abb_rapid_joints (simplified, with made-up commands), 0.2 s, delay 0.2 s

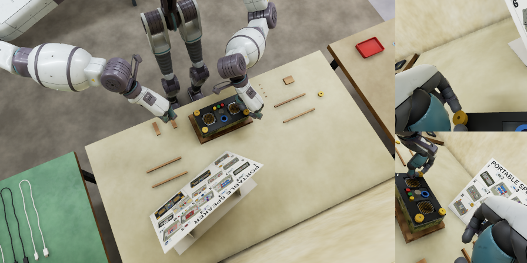R joints 43 79 -54 139 54 -54 31, 439 -237 193, -1 0 -100, 83 55 0, 15, tips 24 34 133, 26 83 135, 9 55 92. L joints 23 23 -40 123 -8 -106 66, 534 103 75, 3 1 -100, -87 -49 -3, 10, tips 24 -36 132, 26 -78 135, 8 -55 90. Torso joints 568. Base. Camera 861 -262 1185, -29 12 -95, 41 91 -1
T_ROB_R: MoveAbsJ [43.3,78.5,-53.6,139.4,53.7,-53.7,31.1], v10, fine, tool0;
T_ROB_R: g_MoveTo 14.8;
T_ROB_R: Set_thumb [24.0,33.5,133.1];
T_ROB_R: Set_index [25.7,82.8,134.9];
T_ROB_R: Set_middle [8.9,54.7,92.4];
T_ROB_L: MoveAbsJ [23.0,22.5,-39.6,122.9,-8.3,-106.4,66.4], v10, fine, tool0;
T_ROB_L: g_MoveTo 10.1;
T_ROB_L: Set_thumb [23.7,-36.2,132.4];
T_ROB_L: Set_index [26.3,-78.5,135.3];
T_ROB_L: Set_middle [8.5,-55.0,89.8];
Set_torso [568.5];
Set_base [0.0,0.0,0.0];

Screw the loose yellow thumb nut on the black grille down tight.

T_ROB_R: g_MoveTo 14.3;
T_ROB_R: Set_thumb [23.8,33.4,133.0];
T_ROB_R: Set_index [26.3,83.0,134.9];
T_ROB_R: Set_middle [8.9,54.7,92.5];
T_ROB_L: g_MoveTo 0.0;
T_ROB_L: Set_thumb [20.3,-42.3,132.0];
T_ROB_L: Set_index [30.6,-72.3,133.9];
T_ROB_L: Set_middle [8.5,-55.0,89.1];
Set_base [0.0,-0.1,0.0];
